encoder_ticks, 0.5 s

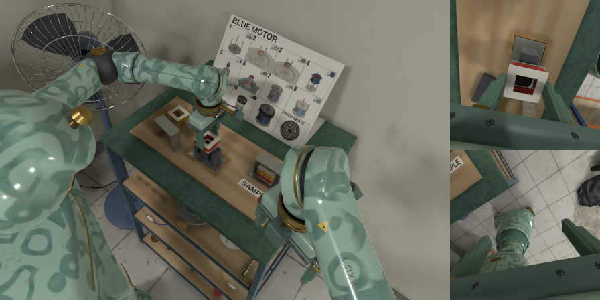R joints 125 49 -87 116 -110 128 -156, 399 -205 293, 0 0 -100, 0 -100 0, 110. L joints 90 42 -80 97 123 -117 22, 514 210 104, 0 1 -100, -96 -29 0, 55. Torso joints 297. Camera 168 -316 823, 39 50 -77, 82 -57 5
3473,2605,1056,3364,796,3508,274,110,3071,2520,1139,3157,3450,713,2294,55,297

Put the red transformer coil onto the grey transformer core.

3473,2605,1056,3365,796,3508,275,110,3054,2521,1142,3154,3431,723,2277,45,297
